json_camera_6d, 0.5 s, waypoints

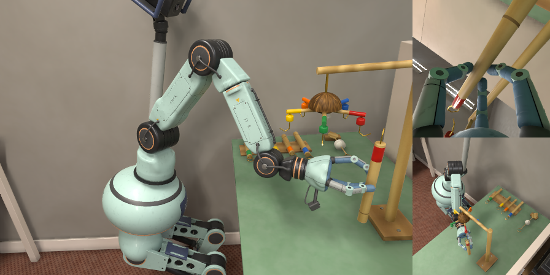R 403 111 744, 90 16 -40, 43 -44 79, 24, tips 0 -24 147, 15 11 144, -14 11 144. Base. Camera 641, -9 -90 -42
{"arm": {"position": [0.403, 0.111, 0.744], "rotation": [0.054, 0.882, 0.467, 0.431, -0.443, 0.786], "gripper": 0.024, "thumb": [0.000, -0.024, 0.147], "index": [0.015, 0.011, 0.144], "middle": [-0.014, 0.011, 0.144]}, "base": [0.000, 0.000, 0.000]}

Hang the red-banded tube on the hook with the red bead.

{"arm": {"position": [0.381, 0.107, 0.769], "rotation": [0.062, 0.867, 0.494, 0.428, -0.470, 0.772], "gripper": 0.009, "thumb": [0.000, -0.016, 0.144], "index": [0.013, 0.006, 0.143], "middle": [-0.012, 0.007, 0.143]}, "base": [0.000, 0.000, 0.000]}
